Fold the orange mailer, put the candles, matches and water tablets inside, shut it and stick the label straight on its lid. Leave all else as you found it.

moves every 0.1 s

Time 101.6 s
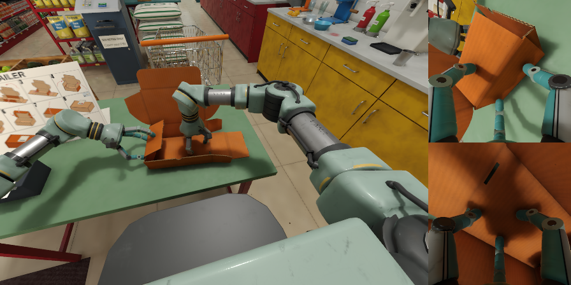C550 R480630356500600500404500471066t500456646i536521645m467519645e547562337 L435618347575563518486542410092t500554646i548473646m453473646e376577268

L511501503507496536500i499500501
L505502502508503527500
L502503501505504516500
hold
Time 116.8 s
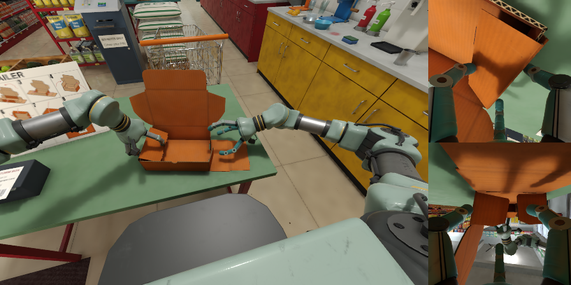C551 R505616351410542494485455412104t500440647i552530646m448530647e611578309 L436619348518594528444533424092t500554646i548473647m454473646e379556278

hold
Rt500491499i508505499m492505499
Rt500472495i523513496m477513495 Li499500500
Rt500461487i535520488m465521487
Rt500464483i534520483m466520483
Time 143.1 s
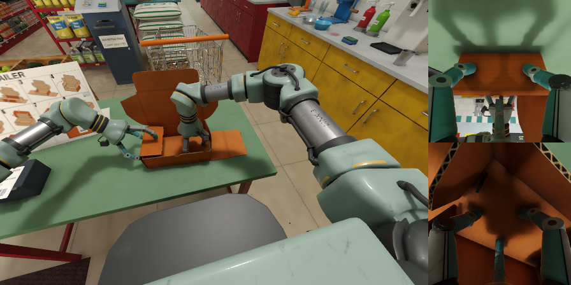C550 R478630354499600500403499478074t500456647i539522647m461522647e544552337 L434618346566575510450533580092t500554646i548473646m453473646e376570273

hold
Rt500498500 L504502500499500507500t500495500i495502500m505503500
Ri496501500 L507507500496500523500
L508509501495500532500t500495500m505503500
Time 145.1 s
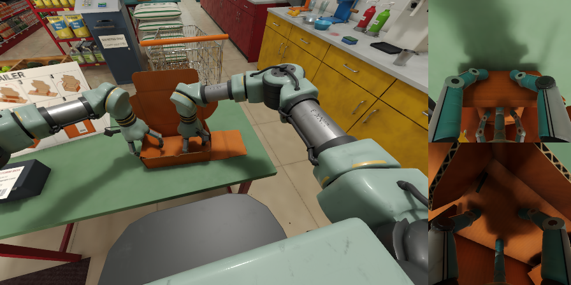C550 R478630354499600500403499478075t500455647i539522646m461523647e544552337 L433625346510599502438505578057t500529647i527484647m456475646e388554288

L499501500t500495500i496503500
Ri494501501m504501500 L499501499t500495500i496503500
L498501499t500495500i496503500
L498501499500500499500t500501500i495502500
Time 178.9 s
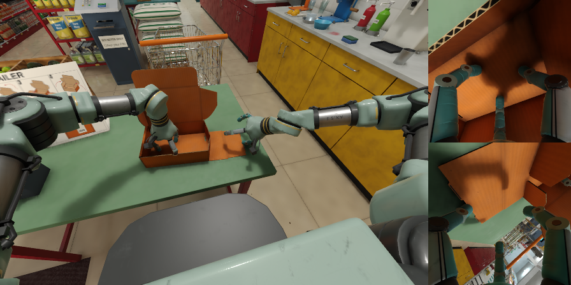C550 R524619364446568549444427539098t500438646i547527647m453527647e615550311 L454630350501600500401501486073t500546647i540480646m462479646e406550301

R476474494t500508501 Li497494502m497496502
R472469494t500512501
R468466494t500516501 Lt500498500i498491502m497494502
R464466494t500519501 Lt500498500m497492501
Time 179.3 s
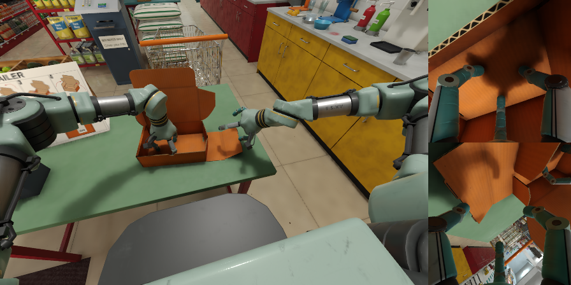C550 R518609362447569549442428539099t500436646i547527647m453527647e612544315 L453630351501600501401501486071t500546647i537482646m461481647e406550301

R461467494t500519501 Li500489502m497491501
R466473497t500513500 Li501488501
R480483498 Li502488501m498492501
Rt500503499 Li502488501
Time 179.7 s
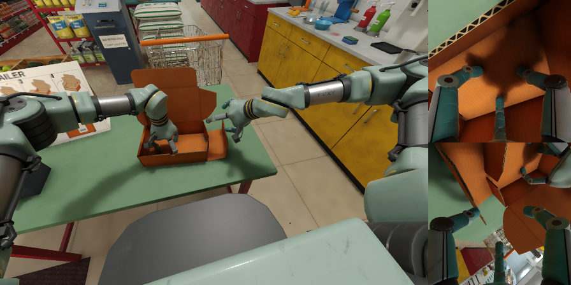C550 R508599361445568549444427539088t500453647i547527647m453527647e606539320 L454630351501600500401501486071t500544647i537480646m461478647e408550302

Rt500500499
Rt500498500 Li503489501
Rt500497500 Lm497493501
Rt500497501 Li504489502
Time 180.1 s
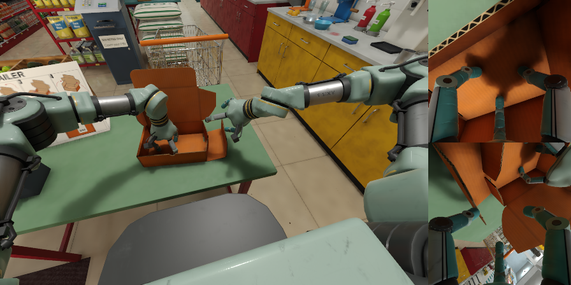C550 R507599360445568549445426539089t500452646i547527647m453527647e606539320 L454630350500600501401501485072t500545647i537477646m461478647e407550301

Rt500496501 Lm497493501
Li504491502m497493501
Rt500497500 Li505491502
Lt500501500
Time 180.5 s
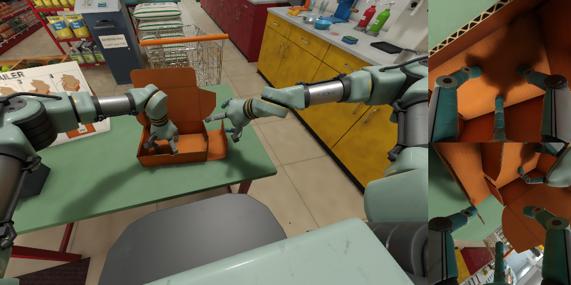C550 R507599360445567549445426539091t500448647i547527647m453527647e606539320 L454630350501600500401501485073t500545647i537477646m461477647e407550301

Rt500498500 Lm497494501
R499499500 Li506491502
Rt500499500
R498505499t500499499 Li507491502m497495501
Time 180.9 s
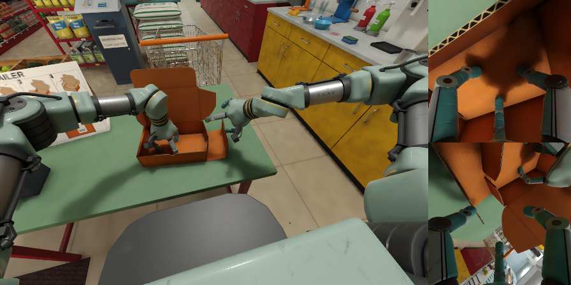C550 R507599360445568549445426539093t500446647i547527647m453527647e606539320 L454630350501600500401501486074t500545647i537477646m461476647e407550301

R498512498499501501500 Lt500499500
R502513501491509511500
R510509506481519524500 Li508491502m497496501
R517507509473527533500
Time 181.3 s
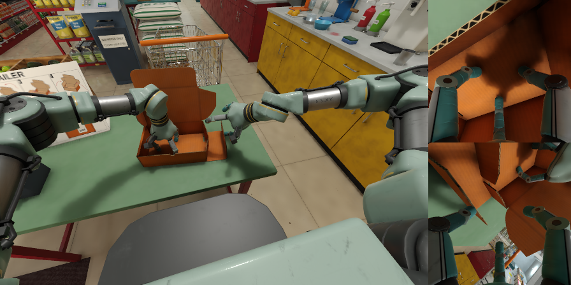C550 R508602361441565548459425552093t500446646i547527647m453527647e609545318 L454630350501600500401501486074t500545647i537477646m461476647e408550301

R520508509470529536500
R518511507467529532500t500500501 Li509491501
R516514506463528528500 Lm497496501
R513516503460527525500 Lm496497501
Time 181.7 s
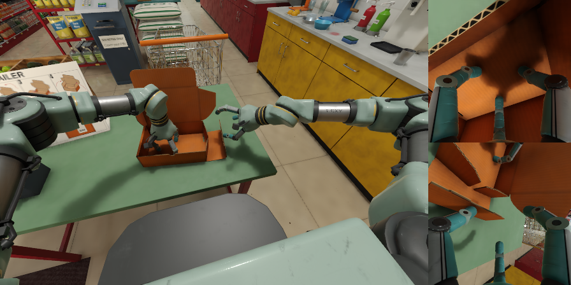C550 R513605364434559546507444582092t500447646i547527647m453527647e616556311 L454630351501600500401501486073t500545647i538478646m461477647e407550301

R512518500458527524500e506507493 Li509490502
R509519497457526522500 Li510491502
R507519496455524519500t500498500
R504519495454523517500t500498500 Li510490502
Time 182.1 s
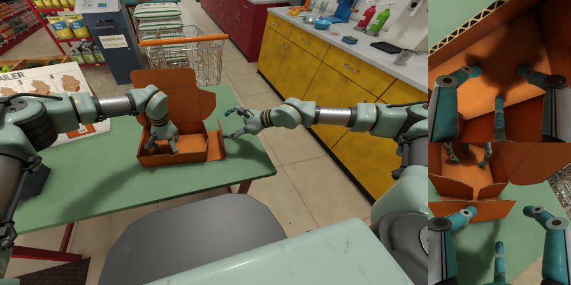C550 R518614363429562534549508587092t500447647i547527647m453527647e618559308 L454630351501600500401501486073t500545647i538478646m461477647e407550301

R501518494452521515500
R497517493451519514500t500498500 Li511490502m496497501
R494515493450516513500
R491513492449512514500
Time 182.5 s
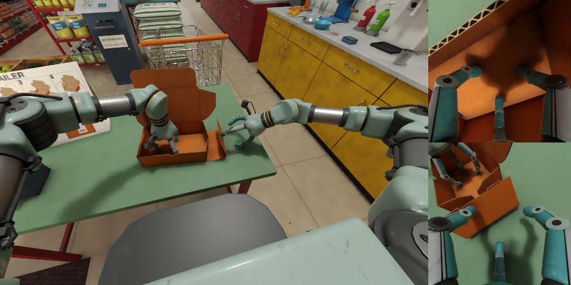C550 R518621361424563513561563549093t500446647i547527647m453527647e615563310 L454630351501600500401501486073t500545647i538478646m461477647e407550301

R487511491449509515500 Lm496498501
R489507493463506512500 Li512490501m495498501
R493503497481503507500t500499500
hold
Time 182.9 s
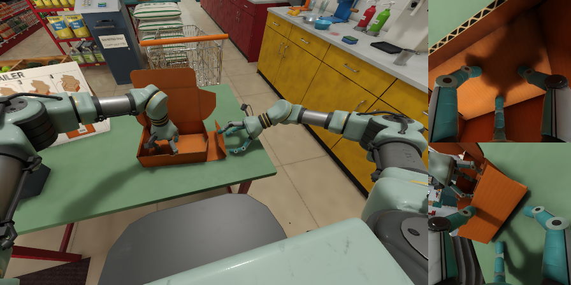C550 R515624357415552491551586506093t500445647i547527647m453527647e610571313 L454630350501600500401501486073t500545647i538478646m462477646e407550301

hold
R499499499 Li512490501
Rt500502500i498499500m502499500 Li512491502
R499502499500499502500t500504500i496498500m504498500
R498506500500499505500t500504500m504498500
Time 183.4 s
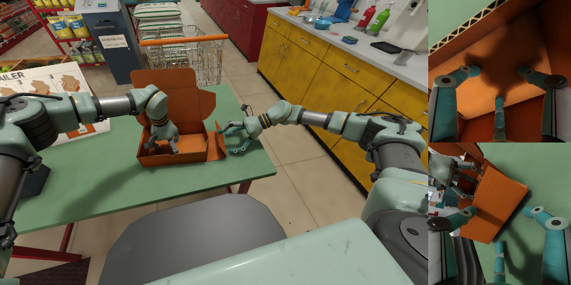C550 R515624358415551491551586506091t500447647i546527647m454526647e610572313 L454630351501600500401501486075t500545647i540476646m462477647e407550301

R494508499499500509500t500505500i496498500m504498500 Lt500498500i511492502
R490506498499500511500t500506499i493496499m507496499 Lm494498501
R487503498499500509500t500514498i483490497m518490497
R486500498499500506500t500501500i501500500m499500500
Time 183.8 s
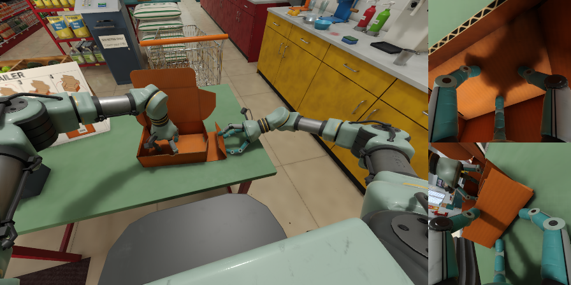C550 R513626357409540489540592505073t500455646i537523646m461523645e608578312 L454630350501600500401501486074t500545647i539477647m461478647e407550301

R482496498t500496501
R478495498t500492502i508502501m495503502 Li510491501
R475492497i506501500 Lt500501500
R474489496t500497500m497500503 Li508488501m497495501
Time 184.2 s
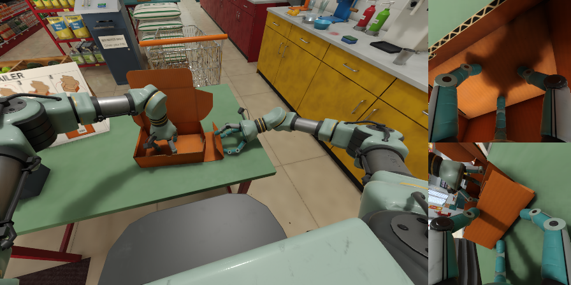C550 R508625357408539488538592504081t500452647i540526647m459526645e605579314 L453630350501600500401501486075t500545647i542480647m459480646e406550301

R478489496t500498500i504498500m497498503 Lm498494501
Ri504496500 Li505490501m499494501
Rt500501500i500495500m501496502 Lt500495500i494498501m506499500
Rt500506499i494493499m507494500 Lt500491499i488503499m512503499
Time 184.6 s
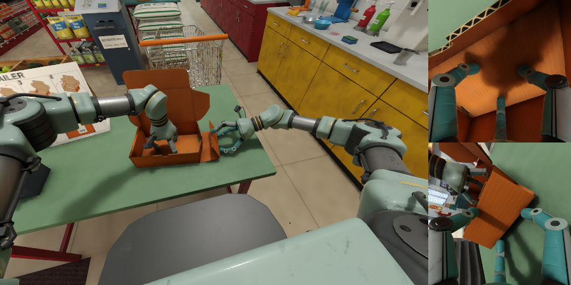C550 R505622357409539488539592504083t500450647i542527646m458525646e604578315 L453630351501600500401501486077t500546647i544478646m459480646e406550301

Rt500511498i488491498m512492498 Lt500487498i482507498m517506497
Rt500511498i487491498m513492498 Lt500490498i485505498m513505498
R493499498501501500500t500516498i483487497m518489497 Lt500496500i491502500m504501500
R494496498502502499500t500526494i473480491m529481491 Lt500500501i498499501m496498501
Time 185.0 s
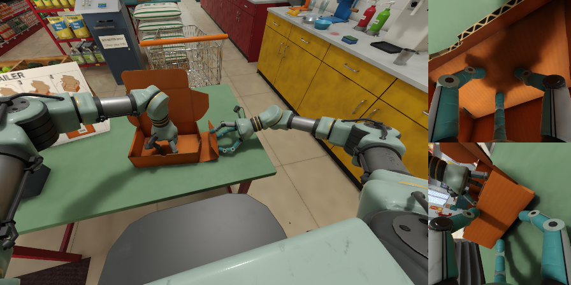C550 R504622357408538488538592504077t500452646i536526646m461525646e604578315 L454630350500600500401500486055t500538645i533483644m473484644e407550302

R494493497502502496500t500532491i468476486m535477486 Lt500503501i501497502m493496502
R492490497502502493500 Li503496502m493495502
R490487497502501490500t500531492i481478490m519479491 Lt500504501m493495502
R488485497502500488500t500524494i493479495m501493500 Li504495502m492495502
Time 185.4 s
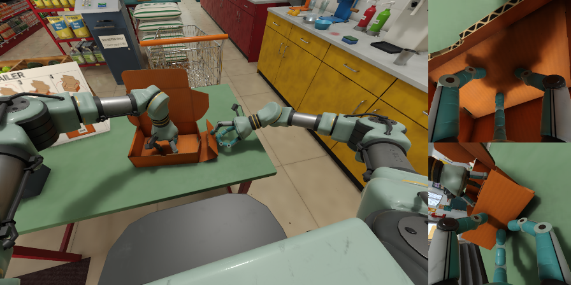C550 R502620356411545491545589504015t500477640i509510637m492506635e605573316 L454630350500600500401500486056t500539645i532484644m471483645e408550302

R488484498502500487500t500482507i525509510m474514512e490469516 Lt500505501
R487485499501500487500t500473509i527514511m473516511e487467517 Li505495502
R489489499501500490500t500475506m480511506 Lm493496502
R493494499501500494500t500493500i511506501m489506501
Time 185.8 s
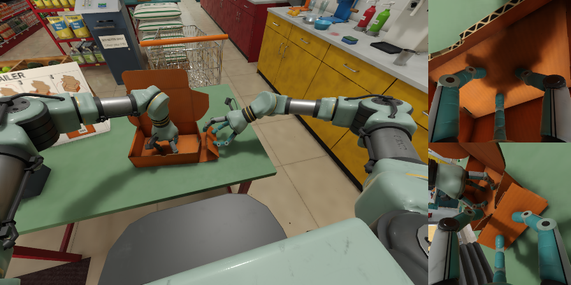C550 R499616356419557492557582506057t500459648i528517646m471518646e602562322 L454631350500600500401500486057t500539645i532484644m469483645e408550302

Rt500504498i507503500m493503500
Rt500505498i506502500
Rt500503500
R499499500t500501500i503501501 L499499499500500500500
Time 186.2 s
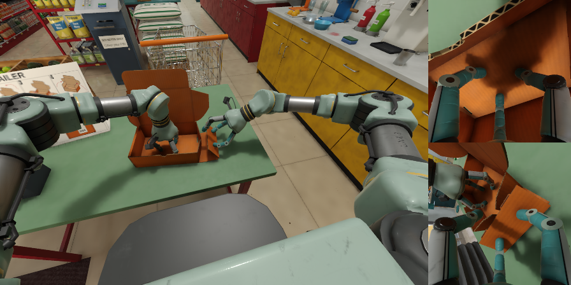C550 R498615356421560492560580506069t500459647i536521646m463522646e601561322 L454631350500600500401500486058t500539645i532484644m469483645e408550302

hold
Rm501499501 Lt500504501i505495502
Ri501500501m502499500
Rm503499500 L500501498m496498501
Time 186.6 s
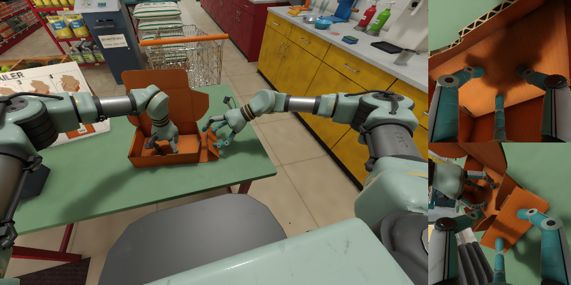C551 R499615355421560492560580506069t500459647i537522647m462521647e602561321 L454630350500600500401500486066t500544646i535481646m466480646e408550301

R502500498500500501500t500491500i509504500m494504500 Lt500501500i505496501m495497501
R508502498500500503500t500487500i514507499m490506500 Li505495501m494497501
R513504498500500505500i515508499 Li506495501m494496500
R515506499499500506500i511506499 Li506495501m494497500
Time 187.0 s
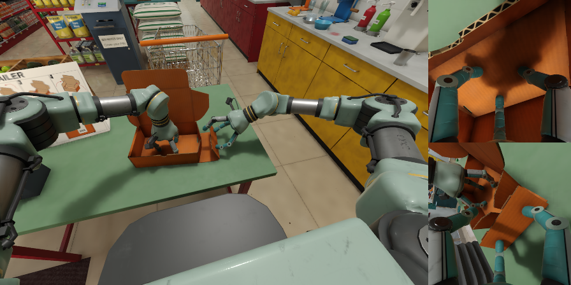C551 R501616355419558492557582506090t500448647i548527647m456526647e604563320 L454630350500600501401500486071t500545646i537479646m462478646e408550301

R515508500499500507500i504502500 Lm495497500
R513509500499500507500i496498500m498501500 Li506495501
R512510500499500509500i494497500 L496498497500501500500i506495501m498499501
R511512500499500510500 L489492496500503500500i506495501m499499501
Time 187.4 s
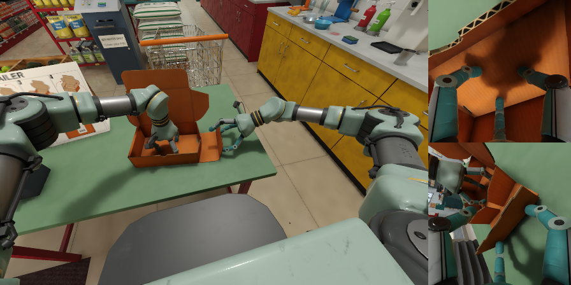C551 R506619355415551491551586505094t500447647i550529646m453527647e608569315 L454630350500600500401500486074t500545646i538478646m459476646e407550301

R510511499500500509500 L480490496500504500500i505496501m501500500
R506506499500500506500 L471493496i499501500m503502500
L472503495500502500500i497503500
L482513496i496503499
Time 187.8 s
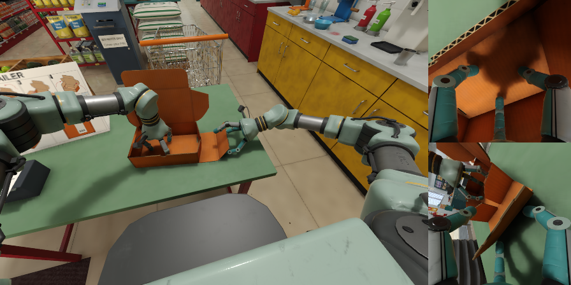C551 R509622355410542491542591505092t500447647i547527646m453527647e609575312 L447628349500600500401500490078t500545646i542475647m459476647e401548297

L493516498
hold
hold
Li497501501
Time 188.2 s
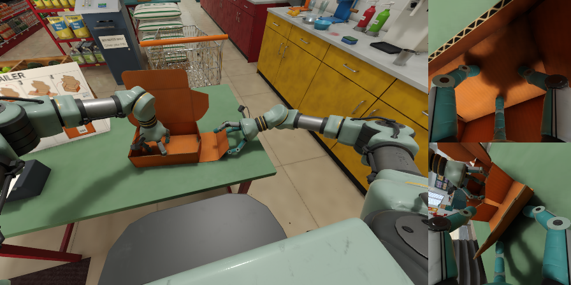C550 R509622356410542491542591505092t500447647i547527646m453527647e608575313 L444630349501600501400501491075t500545646i541477646m461478646e400550298

L498510498
Lt500500501i496501502
Lm500500501
Li495502502
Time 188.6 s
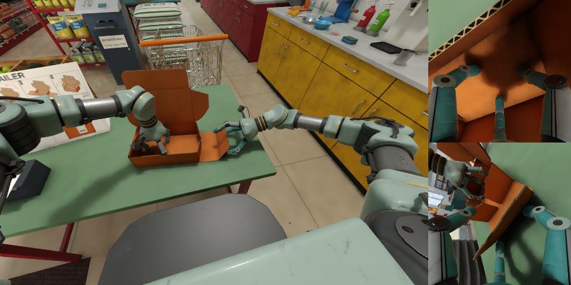C550 R509622356410542491542591505092t500447647i547527646m453527647e608575313 L444630349501600500400501491075t500545647i541477646m461478646e400550298

R497499500 L498510498
Li495502501
Li494502501
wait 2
R495496499500501499500 Li493502500
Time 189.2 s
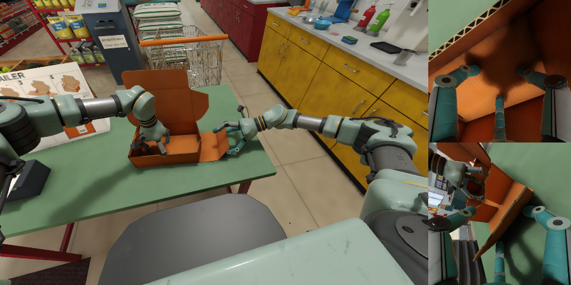C550 R508622356410542491542591505092t500447647i547527646m453527647e608575314 L444630349501600500400501491075t500545647i541477647m461478647e400550298

R491493499500501498500
R489487499
R489483499 Li492502501
R486479499m501499500
